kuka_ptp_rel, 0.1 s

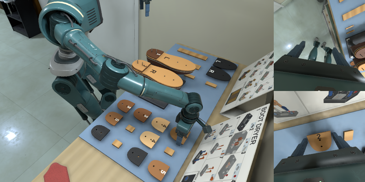R joints 76 48 -101 48 -82 68 -147, 542 -469 30, 0 1 -100, -56 -83 -1, 85. L joints 108 59 -95 121 -77 94 -100, 378 230 279, 1 1 -100, 30 -95 0, 92. Torso joints 432. Base. Camera 348 -972 786, -1 72 -70, 100 1 0

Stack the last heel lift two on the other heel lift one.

R: GRIP(68.5)
